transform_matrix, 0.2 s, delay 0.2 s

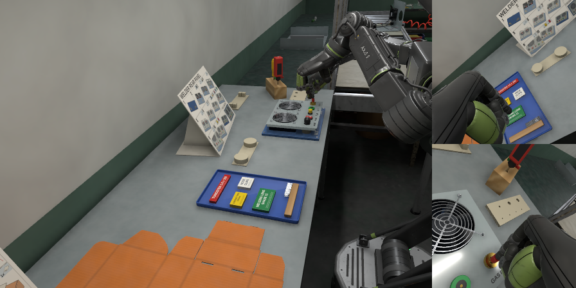R 440 -367 97, 3 0 -100, 49 -87 1, 0, tips 21 44 80, 18 45 123, 6 44 75, -10 40 66, -23 39 59. L 399 265 330, -1 -1 -100, -100 1 1, 0, tips 21 -44 81, 17 -48 125, 6 -44 74, -10 -40 66, -23 -39 59. Base. Camera 312 1245 690, 34 -82 -47, -94 -35 -7
right matrix: 0.871 0.491 0.026 0.440 0.491 -0.871 0.005 -0.367 0.025 0.009 -1.000 0.097; gripper: 0.000; thumb: 0.021 0.044 0.080; index: 0.018 0.045 0.123; middle: 0.006 0.044 0.075; ring: -0.010 0.040 0.066; little: -0.023 0.039 0.059
left matrix: -0.009 -1.000 -0.008 0.399 -1.000 0.009 -0.011 0.265 0.011 0.008 -1.000 0.330; gripper: 0.000; thumb: 0.021 -0.044 0.081; index: 0.017 -0.048 0.125; middle: 0.006 -0.044 0.074; ring: -0.010 -0.040 0.066; little: -0.023 -0.039 0.059
base: 0.000 0.000 0.000

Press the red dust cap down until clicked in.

right matrix: 0.866 0.499 0.001 0.438 0.499 -0.866 0.005 -0.365 0.004 -0.004 -1.000 0.088; thumb: 0.021 0.044 0.081; index: 0.016 0.053 0.125; middle: 0.006 0.044 0.074; ring: -0.009 0.040 0.066; little: -0.022 0.039 0.059
left matrix: -0.009 -1.000 -0.009 0.400 -1.000 0.009 -0.010 0.264 0.010 0.009 -1.000 0.330; index: 0.017 -0.049 0.125; ring: -0.010 -0.040 0.067; little: -0.022 -0.039 0.060
